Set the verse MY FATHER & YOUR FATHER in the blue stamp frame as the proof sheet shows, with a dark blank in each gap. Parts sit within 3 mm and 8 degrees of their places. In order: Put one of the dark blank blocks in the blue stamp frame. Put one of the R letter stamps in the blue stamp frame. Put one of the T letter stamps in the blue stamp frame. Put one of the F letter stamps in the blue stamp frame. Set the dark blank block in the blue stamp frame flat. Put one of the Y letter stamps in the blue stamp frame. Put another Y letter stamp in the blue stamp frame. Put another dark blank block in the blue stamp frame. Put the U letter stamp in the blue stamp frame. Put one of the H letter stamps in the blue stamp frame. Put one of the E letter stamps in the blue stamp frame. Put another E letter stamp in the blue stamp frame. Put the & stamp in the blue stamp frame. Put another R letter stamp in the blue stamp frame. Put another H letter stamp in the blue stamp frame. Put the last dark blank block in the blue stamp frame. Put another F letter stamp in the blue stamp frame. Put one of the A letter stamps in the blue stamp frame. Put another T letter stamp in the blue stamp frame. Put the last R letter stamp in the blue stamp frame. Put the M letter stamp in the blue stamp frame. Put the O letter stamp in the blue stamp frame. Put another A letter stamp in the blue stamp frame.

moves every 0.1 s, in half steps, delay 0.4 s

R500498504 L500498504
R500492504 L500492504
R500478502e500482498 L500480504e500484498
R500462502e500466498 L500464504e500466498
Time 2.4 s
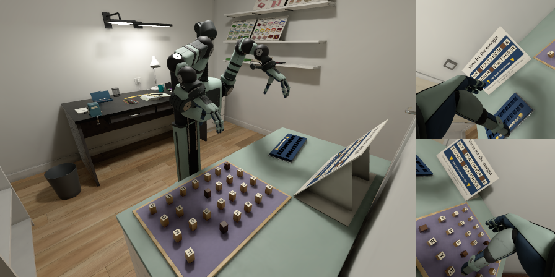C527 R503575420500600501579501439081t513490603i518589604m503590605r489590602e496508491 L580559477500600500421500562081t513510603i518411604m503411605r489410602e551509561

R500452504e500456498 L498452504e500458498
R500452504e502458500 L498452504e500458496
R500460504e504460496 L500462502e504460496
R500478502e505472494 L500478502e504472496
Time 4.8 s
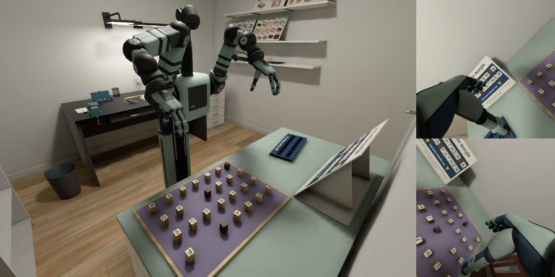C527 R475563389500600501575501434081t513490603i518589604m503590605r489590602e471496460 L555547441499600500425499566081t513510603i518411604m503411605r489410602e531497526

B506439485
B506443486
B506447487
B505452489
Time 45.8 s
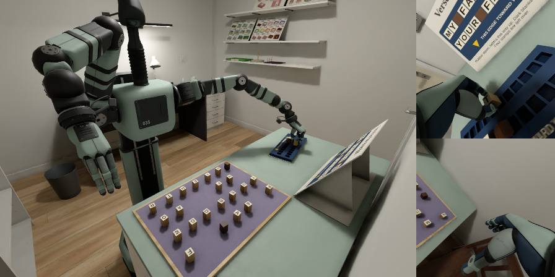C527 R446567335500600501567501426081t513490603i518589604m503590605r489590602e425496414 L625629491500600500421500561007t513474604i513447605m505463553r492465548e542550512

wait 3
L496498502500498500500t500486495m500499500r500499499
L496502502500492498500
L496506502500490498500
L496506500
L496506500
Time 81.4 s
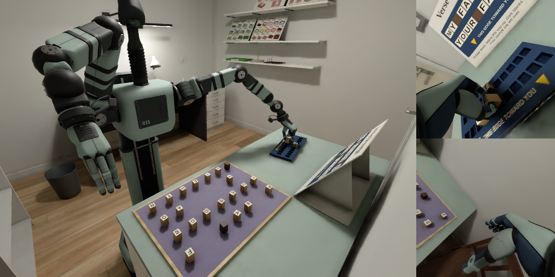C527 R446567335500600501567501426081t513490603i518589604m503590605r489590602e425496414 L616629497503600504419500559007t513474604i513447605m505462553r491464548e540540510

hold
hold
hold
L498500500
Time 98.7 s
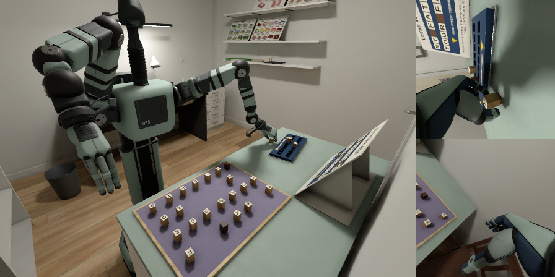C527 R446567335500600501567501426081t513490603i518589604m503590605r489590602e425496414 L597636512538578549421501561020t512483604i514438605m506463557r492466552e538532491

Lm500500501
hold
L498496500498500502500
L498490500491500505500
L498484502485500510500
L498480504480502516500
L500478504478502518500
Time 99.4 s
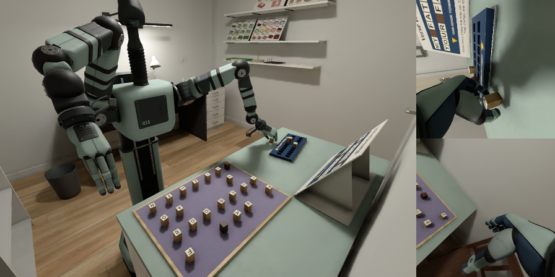C527 R446567335500600501567501426081t513490603i518589604m503590605r489590602e425496414 L597636512538578549421501561021t512484604i513438605m506463562r492466555e538532491

L500478504478500518500
L500478502478500518500
L500478502478500518500
L500478502478500518500
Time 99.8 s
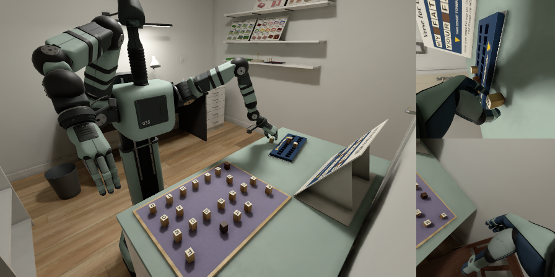C527 R446567335500600501567501426081t513490603i518589604m503590605r489590602e425496414 L597634512532585541421500561021t513484604i513438605m506463562r492466555e537529495

L500480504478500516500
L500480504478500516500
L500480504478500518500
L500480502478500518500
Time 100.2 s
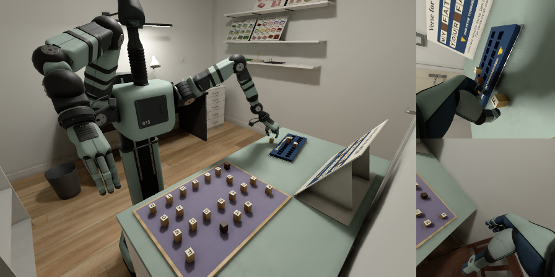C527 R446567335500600501567501426081t513490603i518589604m503590605r489590602e425496414 L597630512521594527421500561021t513484604i513438605m506463562r492466555e535526502

L498484500480500516500
L498486502485500512500
L498490500491500505500
hold
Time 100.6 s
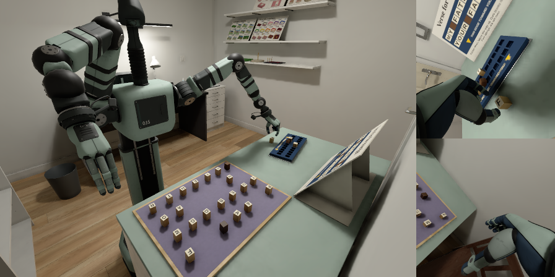C527 R446567335500600501567501426081t513490603i518589604m503590605r489590602e425496414 L597626512509599512421500561021t513484604i513438605m506463562r492466555e534526509

hold
hold
hold
hold
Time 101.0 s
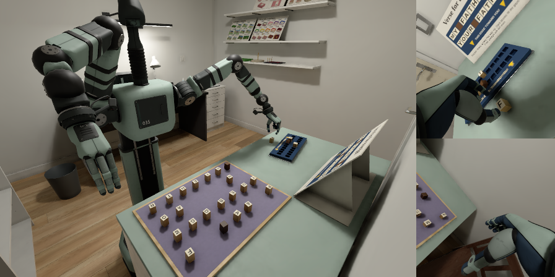C527 R446567335500600501567501426081t513490603i518589604m503590605r489590602e425496414 L597624512500600500421500562021t513484604i513438605m506463562r492466555e534528515

hold
L500512502500504500500
L502528502500508500500t500498500i499501500
L502542504500508500500t500497500i500503500
L500544504t501492499i501508499m500500498r500500498
L498538502500502500500t500498500i500502500m499500500r500499500
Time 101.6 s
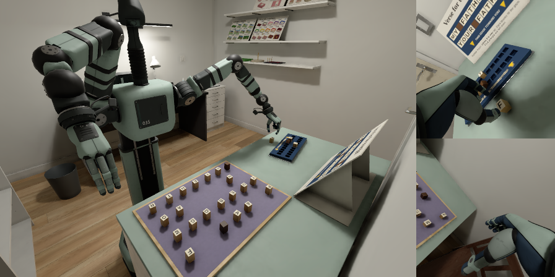C527 R446567335500600501567501426081t513490603i518589604m503590605r489590602e425496414 L597624512500600500421500562021t513484604i513438605m506463562r492466555e534528515

L498526500t500498500i500503500
L498514500t500493499i500507499m500500499r500500499
L496506500t500499500i500502500m500500501r500501500
Lt500497500i500503500m500500501
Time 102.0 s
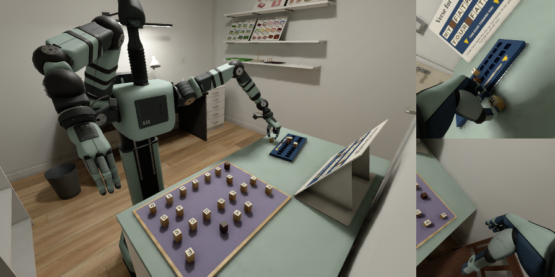C527 R446567335500600501567501426081t513490603i518589604m503590605r489590602e425496414 L598633512500600500424500565013t513479604i513443605m506463561r492466555e536535517

Li500503500m500500501r500500501
Lt500491498i501510497m500500498r500499498
Lt501485495i502515494m500500497r500500497
L498496500i502514495
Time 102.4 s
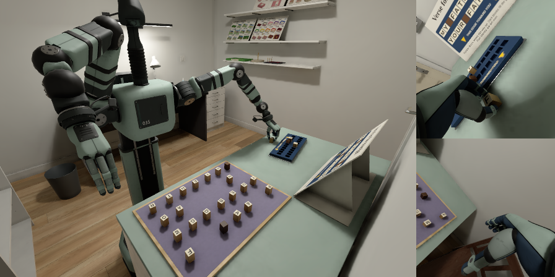C527 R446567335500600501567501426081t513490603i518589604m503590605r489590602e425496414 L598636512500600500424500565010t513477604i513445605m505463562r492466555e537538518

L498488500t502484495i503514495m500500497r500500498
L498474500r500500498
L500454498m500500497r500500498
L507440493r500500498
L520436480500498500500
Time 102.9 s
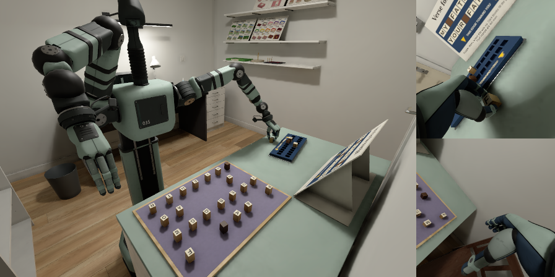C527 R446567335500600501567501426081t513490603i518589604m503590605r489590602e425496414 L598636512500600500424500565007t513475604i513448604m505463560r492466552e537538518

L536444466500496500500m500500498r500499498
L554464454500494500500
L562486447500494500500
L556502454500494500500m500499498r500499499
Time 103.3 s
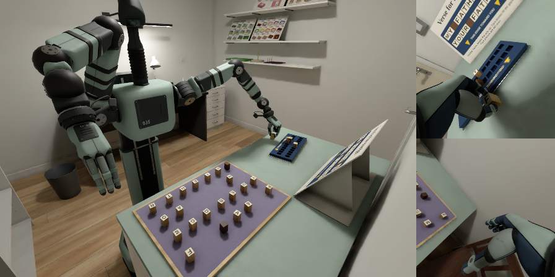C527 R446567335500600501567501426081t513490603i518589604m503590605r489590602e425496414 L599628512500600500424500565007t513475604i515448605m505463557r492466550e535533516

L542514463500494498500
L521528478
L505538492
L498530500
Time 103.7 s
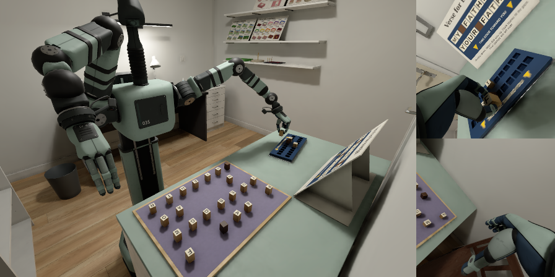C527 R446567335500600501567501426081t513490603i518589604m503590605r489590602e425496414 L609620503499600500422499563007t513475604i515448605m505463555r492465548e537532512

L498518502
L498508502
hold
hold
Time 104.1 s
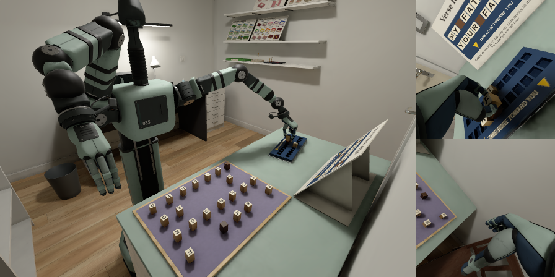C527 R446567335500600501567501426081t513490603i518589604m503590605r489590602e425496414 L616626497500600500421499561007t513475604i515448605m505462553r492465548e540540509

hold
L498490502
L496480500
L495468491
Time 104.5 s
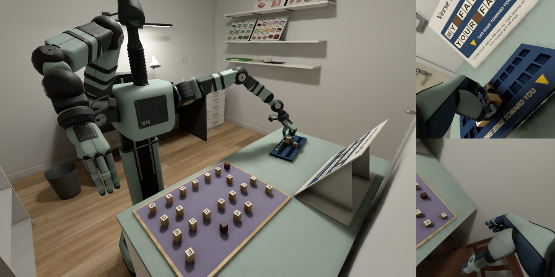C527 R446567335500600501567501426081t513490603i518589604m503590605r489590602e425496414 L616629497500600500421500561007t514475604i515448605m505462553r492465548e540542509

L492462479
L489468458t503484495i501514495r500499499
L485482438500498500500
L483492422
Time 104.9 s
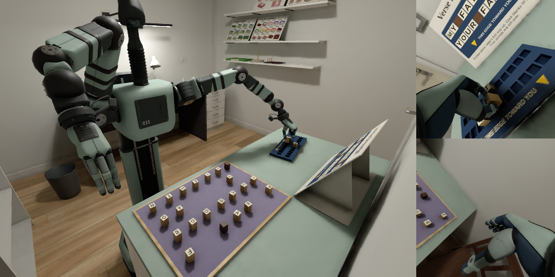C527 R446567335500600501567501426081t513490603i518589604m503590605r489590602e425496414 L616628498500600500421500561007t514475604i515448605m505462553r492465548e540540509

L481494415500498500500
L482496426
L484496442
L490498465
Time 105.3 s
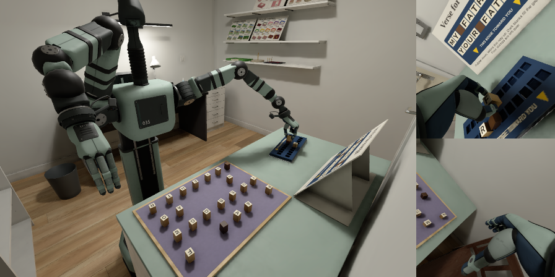C527 R446567335500600501567501426081t513490603i518589604m503590605r489590602e425496414 L614622492500600500420500561007t514475604i514448605m505462553r492464547e539534504

L492498479
L497498494
hold
hold
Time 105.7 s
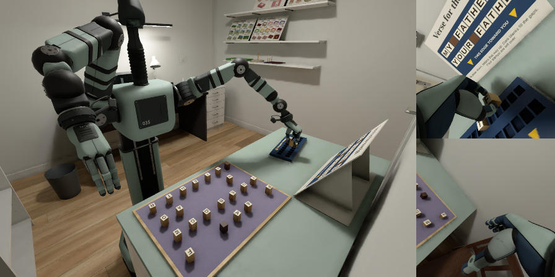C527 R446567335500600501567501426081t513490603i518589604m503590605r489590602e425496414 L611622474500600500420500559007t514474604i514447605m505462553r492464547e538530495

L496496500
hold
Re484492498
Re468484496
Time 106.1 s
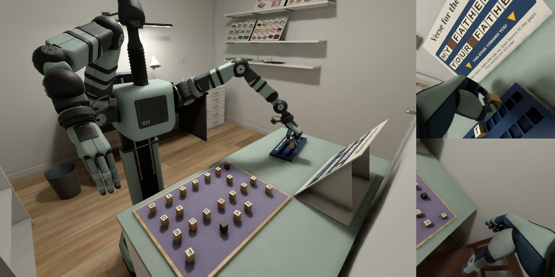C527 R446567335500600501567501426081t513490603i518589604m503590605r489590602e425496414 L611622471500600500420500560007t514474604i514447605m505462553r492464547e537530493

Re460482498
hold
Re486496496
hold
hold
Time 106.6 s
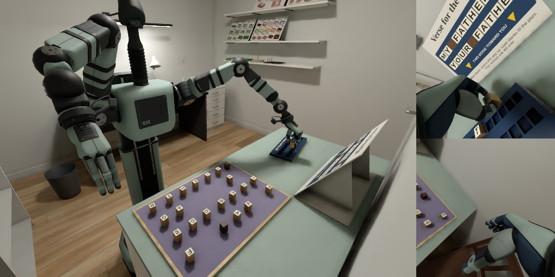C527 R446567335500600501567501426081t513490603i518589604m503590605r489590602e422494414 L610622471500600500420500560007t514474604i514447605m505462553r492464547e537530493

hold
B500501500
B498507500
B496519499
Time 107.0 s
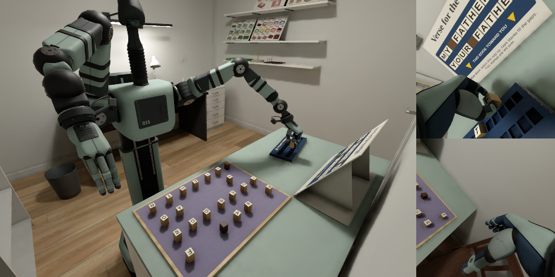C527 R446567335500600501567501426081t513490603i518589604m503590605r489590602e417493414 L610622471500600500420500560007t514474604i514447605m505462553r492464547e537530493

B493533499
B490544499
B488550499
L501502506 B488552498
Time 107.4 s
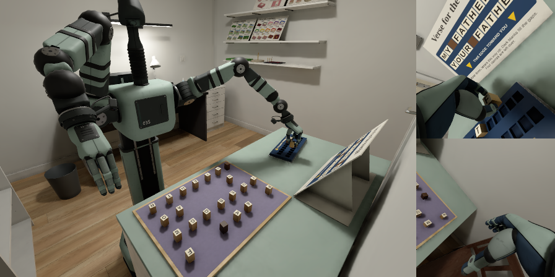C527 R446567336500600501567501426081t513490603i518589604m503590605r489590602e418493415 L611621472500600500420500560007t514474604i514447605m505462553r492464547e538530494

B489550498
B490544498
B493534499
B496521499
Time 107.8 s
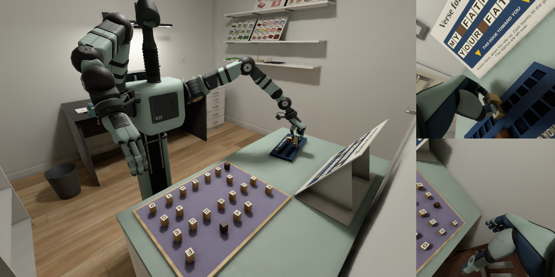C527 R458567353500600501567501426081t513490603i518589604m503590605r489590602e428493429 L623622488500600500420500560007t514474604i514447605m505462553r492464547e548530508

hold
hold
hold
hold
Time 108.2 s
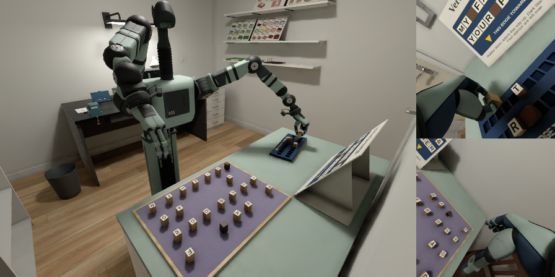C527 R468567367500600501567501425081t513490603i518589604m503590605r489590602e438493444 L633622501500600500420500560007t514474604i514447605m505462553r492464547e559530522

hold
hold
hold
hold
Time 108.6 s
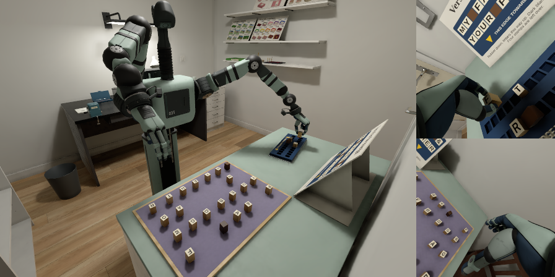C527 R467568365500600501566501425081t513490603i518589604m503590605r489590602e439493445 L633621500500600500420500560007t514474604i514447605m505462553r492464547e560529523

hold
hold
L494504499
L492512499500502498500
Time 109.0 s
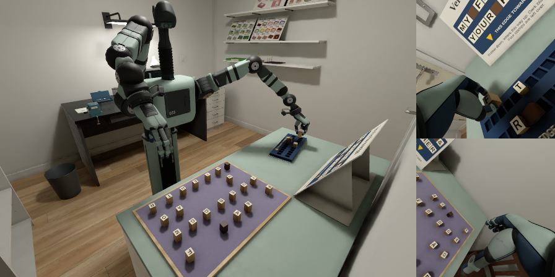C527 R468567367500600501566501425081t513490603i518589604m503590605r489590602e440493446 L633622502500600500420500560007t514474604i514447605m505462553r492464547e560530524

L492524499500504498500
L494532499500504498500
L496528500
L498516500500502498500
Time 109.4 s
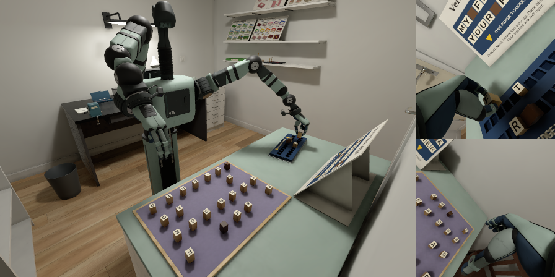C527 R467567367500600501566501425081t513490603i518589604m503590605r489590602e440493446 L633623501500600500420500560007t514474604i514447605m505462553r492464547e560530524

hold
hold
L496498500
L496498500
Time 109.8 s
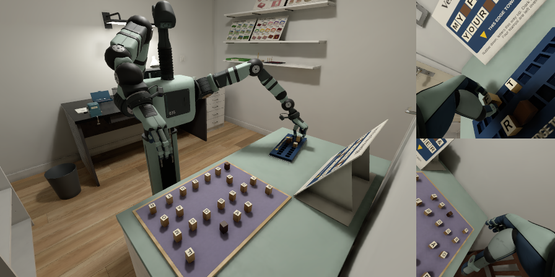C527 R467567367500600501566501425081t513490603i518589604m503590605r489590602e440493446 L632628501501600500422500562007t514474604i514447605m505462553r492464547e562533523

hold
hold
hold
hold
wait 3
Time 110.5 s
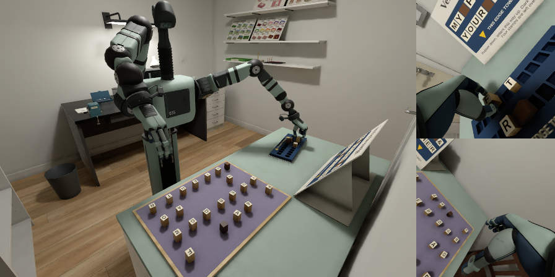C527 R467567367500600501566501425081t513490603i518589604m503590605r489590602e440493446 L632629501501600500422501563007t514474604i514447605m505462553r492464547e562534523

L498498502500500498500
L498502504500500496500
L498504504
L498506502500500498500
L498508500
L498508500
L498508500
L498506500
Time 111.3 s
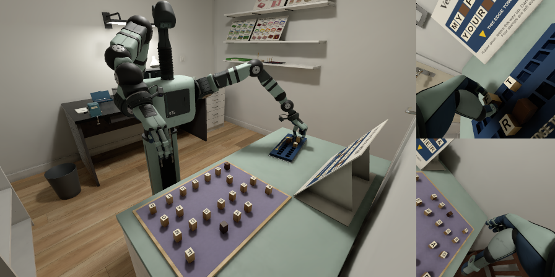C527 R467567367500600501566501425081t513490603i518589604m503590605r489590602e440493446 L632630501503600501422502563007t514474604i514447605m505462553r492464547e562534523

L496506500t500484495i501514495
L498506500
L498508500
L498508502
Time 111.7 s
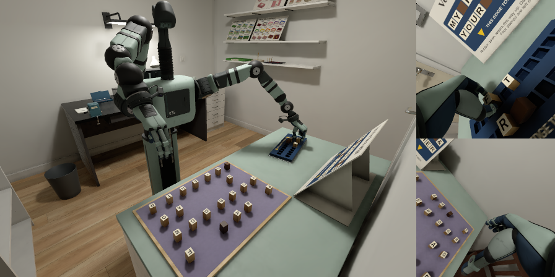C527 R467567367500600501566501425081t513490603i518589604m503590605r489590602e440493446 L633632501503600501422502563007t514475604i514447605m505462553r492464547e563536523

L498506502
hold
hold
Lt501492498i501507498
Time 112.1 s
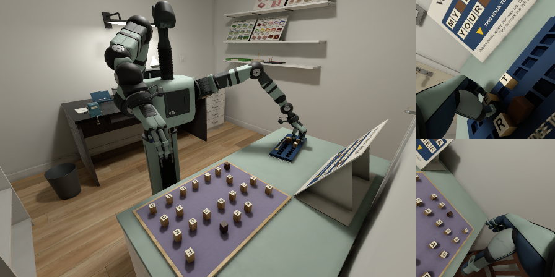C527 R467567367500600501566501425081t513490603i518589604m503590605r489590602e440493446 L632634501503600501422502563007t513475604i513448605m505462553r492464547e563537523

L498504502t500501500i500501500
Li500499500
hold
L498500502t500501500i500499500
L498496502i500499500
